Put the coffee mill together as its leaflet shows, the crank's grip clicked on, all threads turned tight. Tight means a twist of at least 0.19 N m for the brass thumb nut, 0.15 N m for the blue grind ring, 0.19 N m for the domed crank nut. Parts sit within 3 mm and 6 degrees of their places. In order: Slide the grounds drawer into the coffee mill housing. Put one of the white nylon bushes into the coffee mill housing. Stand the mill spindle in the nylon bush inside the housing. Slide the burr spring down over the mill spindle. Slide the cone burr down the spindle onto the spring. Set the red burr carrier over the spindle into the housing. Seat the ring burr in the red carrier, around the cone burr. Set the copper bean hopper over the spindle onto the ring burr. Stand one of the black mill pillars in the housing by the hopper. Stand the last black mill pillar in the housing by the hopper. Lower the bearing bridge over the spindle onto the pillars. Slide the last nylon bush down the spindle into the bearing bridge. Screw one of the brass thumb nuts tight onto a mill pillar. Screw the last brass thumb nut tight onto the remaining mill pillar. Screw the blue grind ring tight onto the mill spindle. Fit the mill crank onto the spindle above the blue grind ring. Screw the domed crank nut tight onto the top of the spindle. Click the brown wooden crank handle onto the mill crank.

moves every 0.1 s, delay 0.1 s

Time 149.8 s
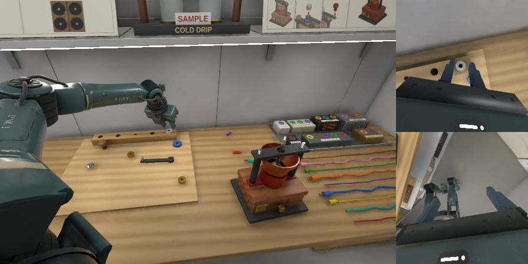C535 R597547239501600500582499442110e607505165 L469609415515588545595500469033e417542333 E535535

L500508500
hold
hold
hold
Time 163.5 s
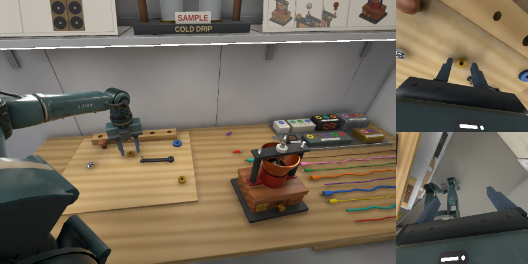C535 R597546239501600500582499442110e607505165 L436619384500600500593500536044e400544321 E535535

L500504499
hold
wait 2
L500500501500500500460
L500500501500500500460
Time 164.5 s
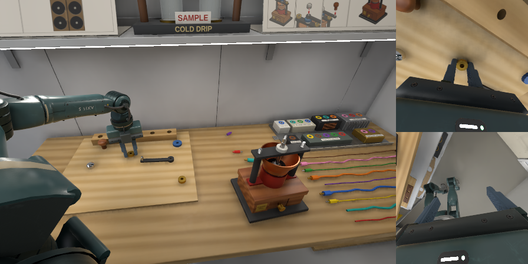C535 R597546239501600500582499442110e607505165 L436620384500600500593500536025e401544321 E535535

L500497500
L500490500
L504483499
L510477495500498500500
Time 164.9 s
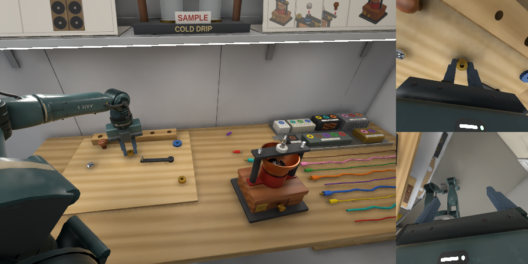C535 R597546239501600500582499442110e607505165 L436617384500600500593500536025e400544321 E535535

L522475489499496500500e499494500
L537475483499494500500e503493503
Re500499500 L549475478500492500500e508493507
L554475476500490500500e512495510
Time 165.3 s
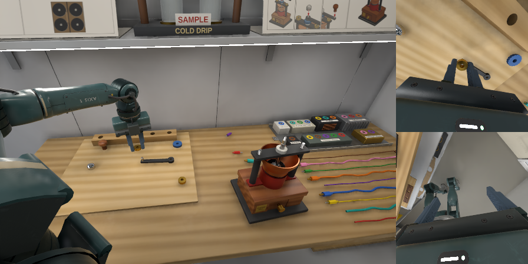C535 R597547239501600500582499442110e607506165 L448608378500600500590500543025e400543321 E535535

L556474475500490499500e516492513
L555474474499490500500
L556473474499490500500
L555475475500490500500
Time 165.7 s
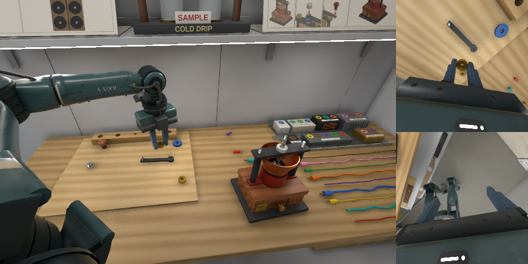C535 R597546239501600500582499442110e607505165 L475594366500600500582500557025e410537328 E535535

L556474475500490499500
L556473475500490499500
L555474475500490500500e542482517
L556474475500490500500e546480515
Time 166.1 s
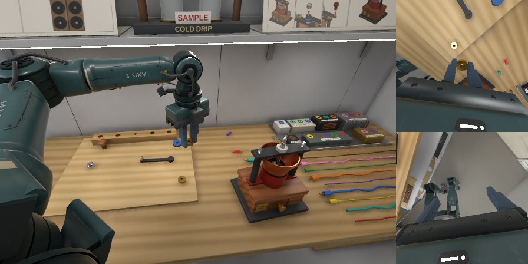C535 R597546239501600500582499442110e607505165 L496584356501600500574499567025e421533334 E535535

L556474475500490499500e548480511
L556474474500490499500
L555474475500490499500
L553475477500491500500
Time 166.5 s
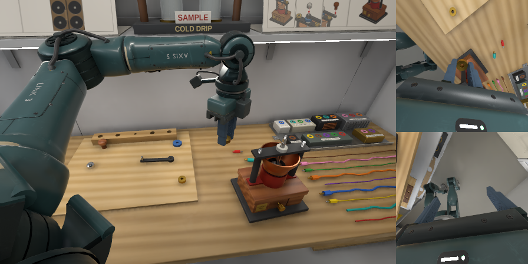C535 R597546239501600500582499442110e607505165 L519573345501600501563499577025e442524339 E535535

L544481480500492500500
L530493486500495499500
L517503493500497499500
L506509498
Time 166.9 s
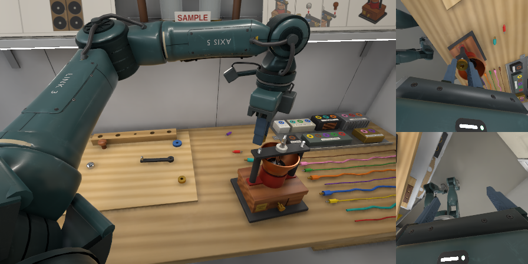C535 R597546239501600500582499442110e606505165 L536567337501600501555499583025e460519339 E535535

L501509499
hold
hold
hold
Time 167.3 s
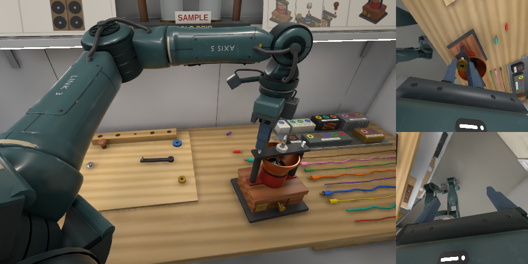C535 R597546239501600500582499442110e607505165 L537570337501600500555499584025e462520339 E535535

L500501501
L500502501
L500503501
L499504501
L499504501
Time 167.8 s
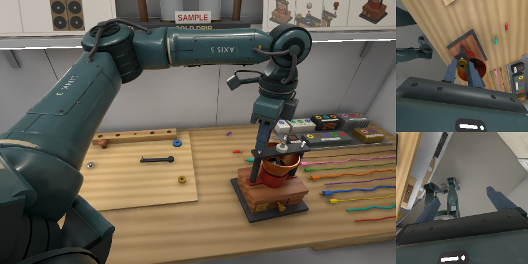C535 R597546239501600500582499442110e607505165 L537570337501600500555499584025e462521339 E535535

L500504501
L500505500
L500505500
L500504500
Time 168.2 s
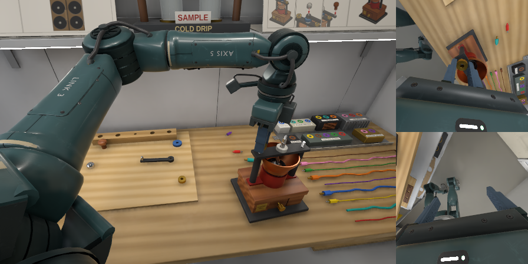C535 R597546239501600500582499442110e607505165 L537573337501600500555499584025e461521339 E535535

L500504500
L500505500
L500504500
L500503501
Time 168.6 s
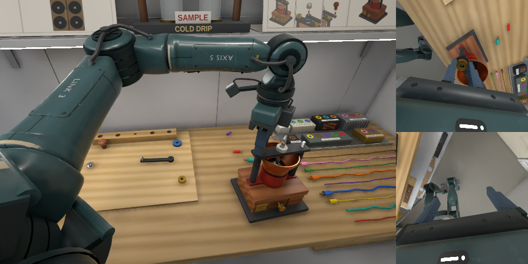C535 R597546239501600500582499442110e607505165 L537574337501600500555499584025e461522339 E535535

hold
hold
L500503501500522500500
L500503500500544499500
L500503500500553499500e499504501
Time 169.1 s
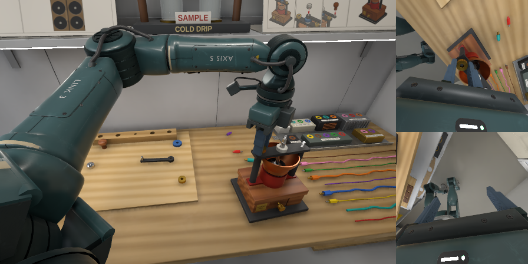C535 R597546239501600500582499442110e607505165 L537574337501600500571499570025e461523340 E535535

L500503500500554499500
L500503500500554500500
L500503500500555500500
L500503500499554500500
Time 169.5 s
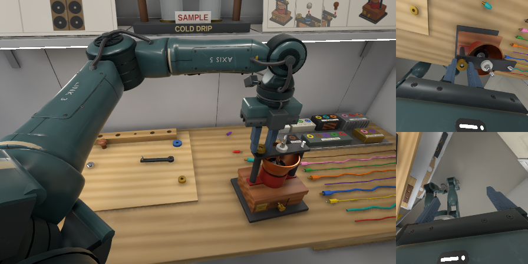C535 R597546239501600500582499442110e607505165 L537574337501600500600499499025e461525340 E535535

L500503500499554500500
L500503500499554499500
L500503500499554499500
L500503500499554500500e500504501
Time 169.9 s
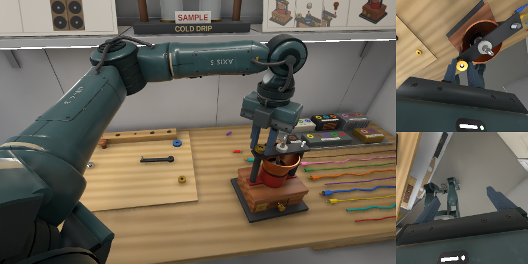C535 R597546239501600500582499442110e607505165 L537574337500600499570499428025e462527341 E535535

L500503500499554500500
L500503500499554500500
L500503500499554500500
L500503500499555500500
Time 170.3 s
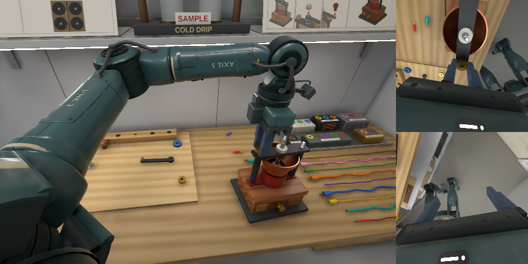C535 R597547239501600500582499442110e607505165 L537575337499600500498500400025e463529341 E535535

L500503500498554500500
L500503500498554500500
L500502500499554500500e500502500
L500502500499554500500
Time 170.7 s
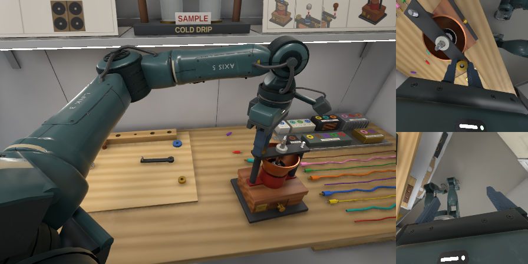C535 R597547239501600500582499442110e607505165 L537575337499600500428499431025e463532341 E535535

L500502500499554500500
L500502501499554500500
L500502501499554500500
L500502501500554500500
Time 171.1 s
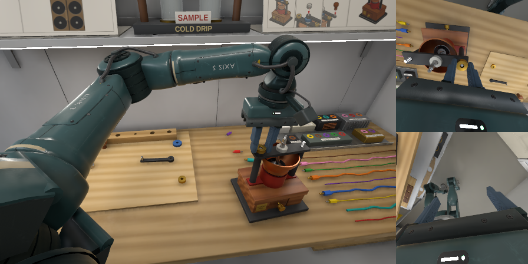C535 R597546239501600500582499442110e607505165 L537575337499600501400499503025e463532341 E535535

L500502501500554500500
L500502501499553500500e499500500
L500503501499553500500
L500503501500554500500
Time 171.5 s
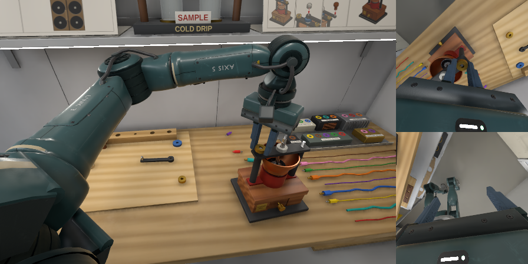C535 R597546239501600500582499442110e607505165 L537575337499600501431499573025e463533341 E535535

L500502501500551499500
L500502501499532500500
L500502501500512500500
hold
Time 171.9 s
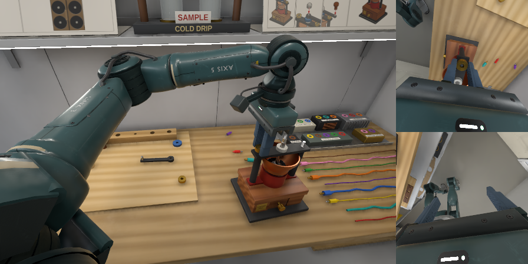C535 R597546239501600500582499442110e607505165 L537575337500600501482499598025e463534342 E535535

hold
L500500500
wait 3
L500501501500476500510
L500502501500451500509
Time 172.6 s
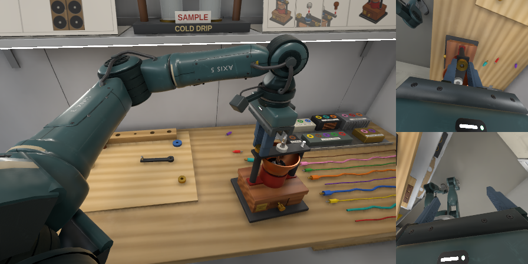C535 R597546239501600500582499442110e606505165 L537575337500600501479499598025e463534341 E535535

L500502500501442500500
L500500500501441501500
L500499500500441500500
L500500500500441500500
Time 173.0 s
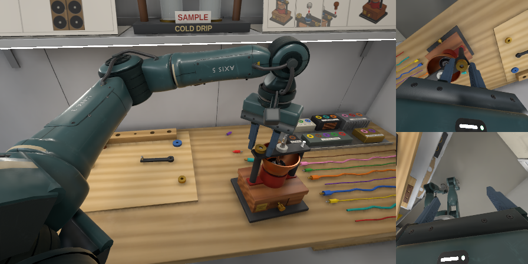C535 R597546239501600500582499442110e606505165 L537575337499600501413498549034e463534341 E535535

L500500500500440500500e499493499
L500500500501440501500
L500499500501440501500
L500500499500441500500
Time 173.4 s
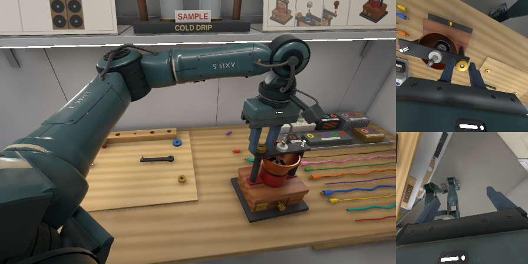C535 R597546239501600500582499442110e606505165 L537574337498600500411498453034e464531341 E535535

L500500499500441500500
L500500500501440500500
L500500500501440500500
L500500500500441500500
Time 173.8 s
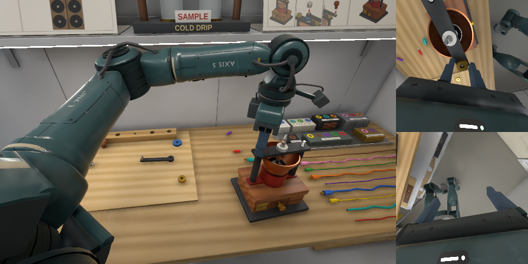C535 R597546239501600500582499442110e606505165 L537574337499600499469499405034e463530341 E535535

L500500500500441501500
L500500500501441501500e498492499
L500499500501440500500
L500499500500441500500
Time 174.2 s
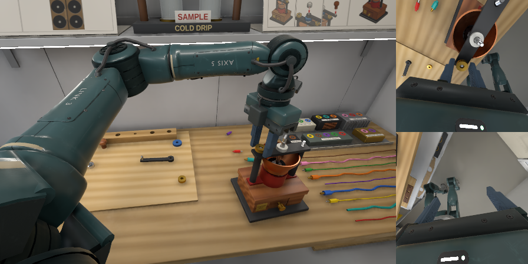C535 R597546239501600500582499442110e606505165 L537575337500600499554499416034e462529341 E535535

L500500500500441500500
L501500500501440501500
L500500500501440501500
L500500500500441500500
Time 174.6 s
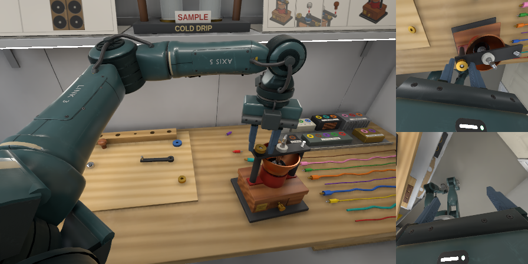C535 R597546239501600500582499442110e607505165 L537575337501600500599499488034e461527340 E535535

L500500501500441500500e499491498
L500500500500442501500
L500499500501441501500
L500500500501445500500
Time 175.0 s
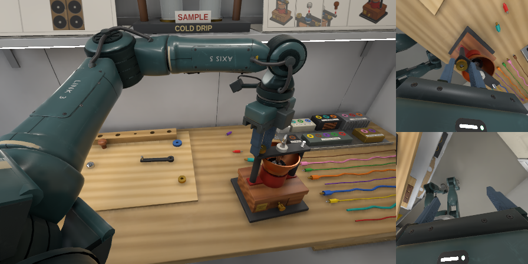C535 R597546239501600500582499442110e606505165 L537574337501600500573499568034e461523340 E535535

L500500500500465500500
L500500500500487500500
hold
hold
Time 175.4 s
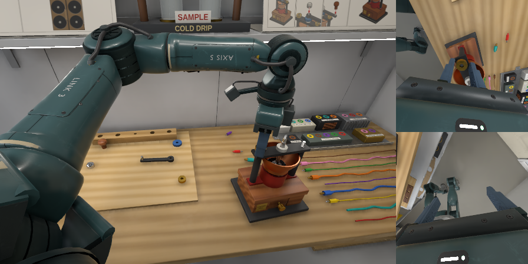C535 R597546239501600500582499442110e606505165 L537574337501600501538498592034e461522339 E535535

L500500500499523500466
L500500500499546500500
L500500500500555500500
L500500501500555499500
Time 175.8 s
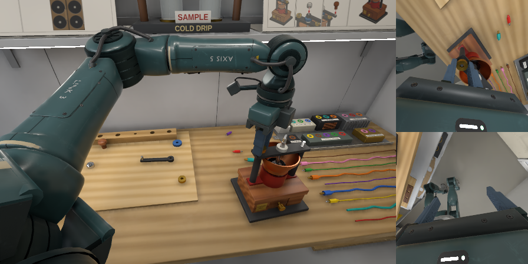C535 R597546239501600500582499442110e606505165 L537575337501600500573499568025e461523340 E535535

L500500500499555499500
L500500500500555499500e500503501
L500500500500555499500
L500500500500555499500
